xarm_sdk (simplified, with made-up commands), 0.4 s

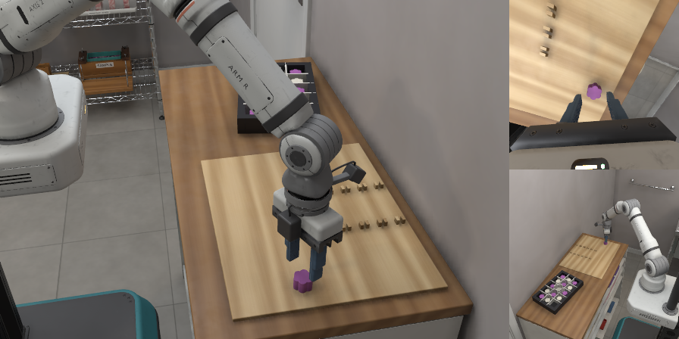R 529 -425 61, 0 0 -100, 43 -90 0, 46. Base. Camera 325 -1080 723, 15 80 -57, 98 -19 -1
arm.set_servo_cartesian([529.0, -424.5, 61.2, -179.8, 0.1, 25.2])
arm.set_gripper_position(358)
base.move(0.0, 0.0, 0.0)

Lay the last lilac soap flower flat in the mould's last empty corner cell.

arm.set_servo_cartesian([529.5, -424.6, 39.1, -179.8, 0.1, 24.7])
base.move(0.1, 0.0, 0.0)
